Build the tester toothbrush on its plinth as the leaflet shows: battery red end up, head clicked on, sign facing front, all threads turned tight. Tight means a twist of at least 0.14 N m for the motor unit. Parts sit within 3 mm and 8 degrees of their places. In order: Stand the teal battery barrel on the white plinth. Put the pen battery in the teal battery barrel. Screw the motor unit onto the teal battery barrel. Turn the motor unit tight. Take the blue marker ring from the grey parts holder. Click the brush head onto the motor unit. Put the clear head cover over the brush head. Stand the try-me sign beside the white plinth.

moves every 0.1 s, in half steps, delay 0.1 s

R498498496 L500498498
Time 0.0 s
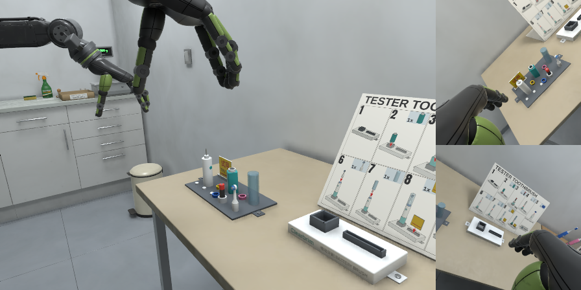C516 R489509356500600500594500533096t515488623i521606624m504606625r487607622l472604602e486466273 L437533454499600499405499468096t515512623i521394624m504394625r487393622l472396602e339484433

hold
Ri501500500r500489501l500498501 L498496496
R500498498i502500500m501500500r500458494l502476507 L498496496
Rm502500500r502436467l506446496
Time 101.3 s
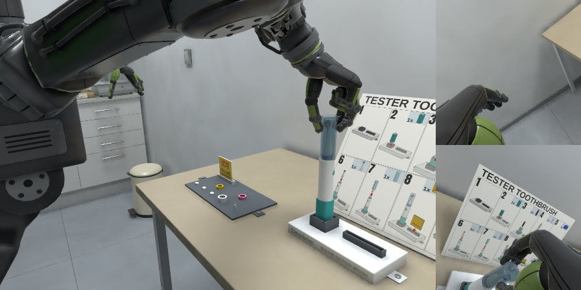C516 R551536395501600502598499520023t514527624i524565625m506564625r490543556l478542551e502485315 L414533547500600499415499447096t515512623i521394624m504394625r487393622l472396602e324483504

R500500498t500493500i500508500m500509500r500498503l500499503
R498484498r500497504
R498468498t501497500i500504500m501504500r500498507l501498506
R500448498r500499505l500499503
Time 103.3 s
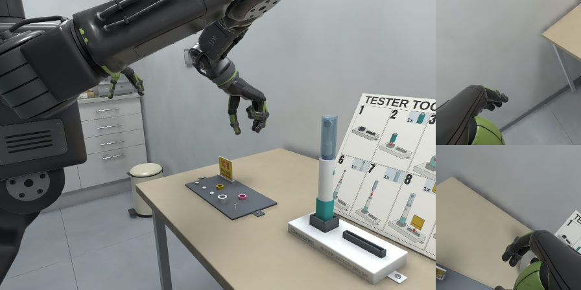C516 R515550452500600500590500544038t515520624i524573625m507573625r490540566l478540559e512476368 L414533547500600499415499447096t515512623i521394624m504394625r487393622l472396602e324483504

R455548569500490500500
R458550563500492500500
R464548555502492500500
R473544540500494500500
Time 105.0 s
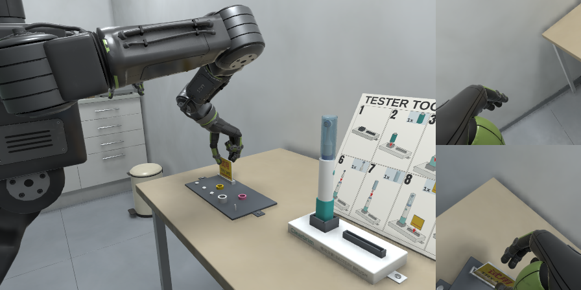C516 R502578474500600500585500553027t515526624i524568625m507568625r490540566l478540559e508495396 L414533547500600499415499447096t515512623i521394624m504394625r487393622l472396602e324483504

R500508496t500504500i500498500e500512502
Rt500506499i500496499m500497499r500500499l501500500e500510502
Rt500502500i500499500m500499500r499500500
R500496498t500504499i499497499m500497499r500500499
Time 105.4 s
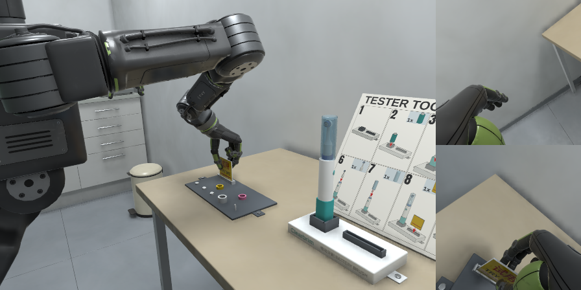C516 R501581474500600500585500553016t515531624i524562625m507563625r490540566l478540559e508497397 L414533547500600499415499447096t515512623i521394624m504394625r487393622l472396602e324483504

Rt500502501i500496501m500496501r500500501
Ri500496500
Rt500502501i500496501m500496501
Rt500504500i500494500m500495500
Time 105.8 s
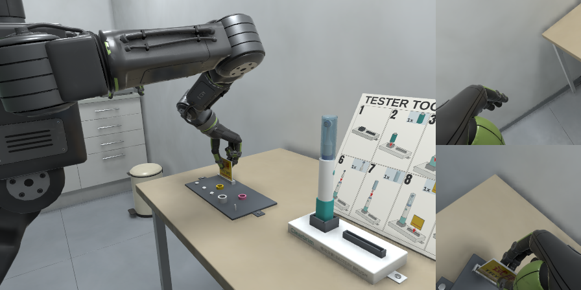C516 R501581474500600500585500553009t515534624i524558626m507559625r490540566l479540559e508497396 L414533547500600499415499447096t515512623i521394624m504394625r487393622l472396602e324483504

Rt500505500m500494500
Rt499505500i500494500m500494500
hold
Rt500508497i499495498m499497498r500500499
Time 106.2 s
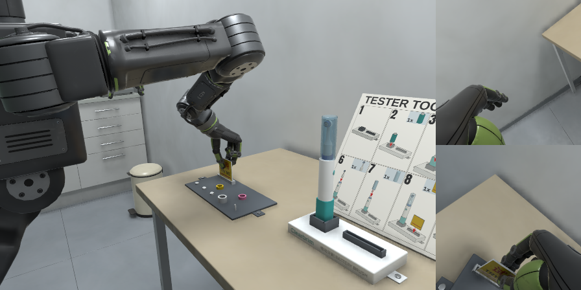C516 R502581474500600500585500553001t515537625i524553626m507553626r490540567l479540559e508497396 L414533547500600499415499447096t515512623i521394624m504394625r487393622l472396602e324483504

Rt502516493i498493496m499494495r500500497l500500498
Rt503521491i497491495m499492494
Rr500500497l501500497
Ri498489496m499491496r500500497
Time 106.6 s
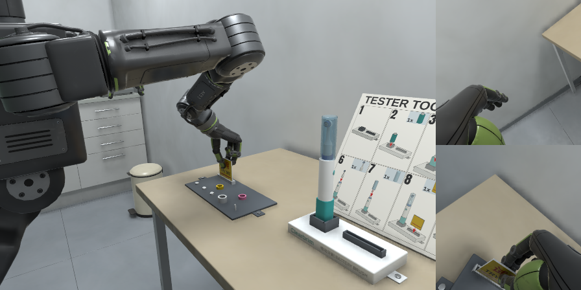C516 R502581474500600500585500553000t515539624i524552625m506552625r490540564l479540558e508497396 L414533547500600499415499447096t515512623i521394624m504394625r487393622l472396602e324483504

R498494498r500500497l501500498
R500484498r500500497l500500498
R500470494
R505464480i496490496r500500497l500500498
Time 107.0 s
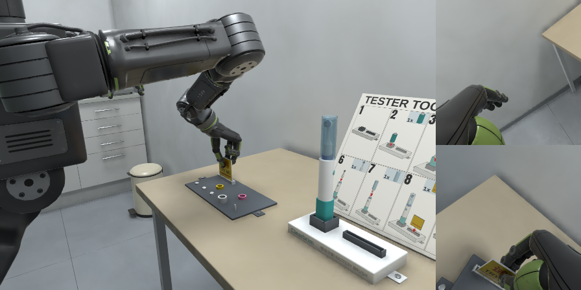C516 R502580474500600500585500553000t516539624i525552626m506552625r490540561l479540555e508496396 L414533547500600499415499447096t515512623i521394624m504394625r487393622l472396602e324483504

R511464459
R519470432m499491495r500501497l500501498
R526480410502500502500
R527488400
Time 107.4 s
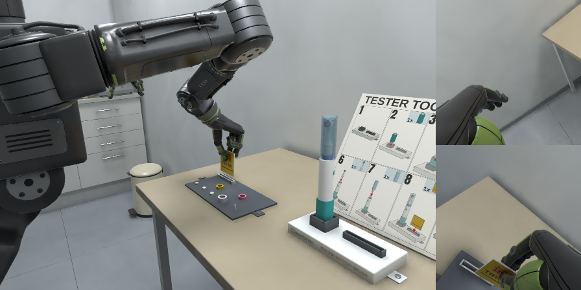C516 R504573466500600500585500553000t515539624i524552626m506552625r490540558l479540553e512491387 L414533547500600499415499447096t515512623i521394624m504394625r487393622l472396602e324483504

R527488400502500502500r499501499l500501499
R527488402
R527488402502500502500
R527490402r500502499
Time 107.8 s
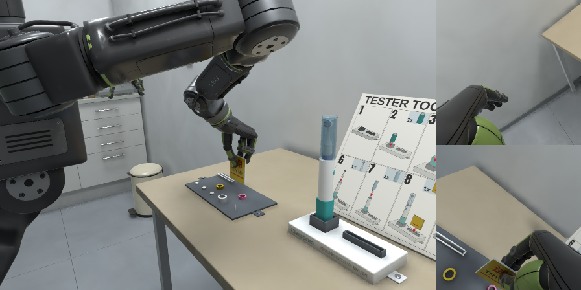C516 R510570444499600502585500553000t515539624i524552626m506552625r490541557l478541552e516488364 L414533547500600499415499447096t515512623i521394624m504394625r487393622l472396602e324483504

R529490402
R529492404500500502500e479518381
R531492403502500502500e469528372
R533494403502500502500e457536375
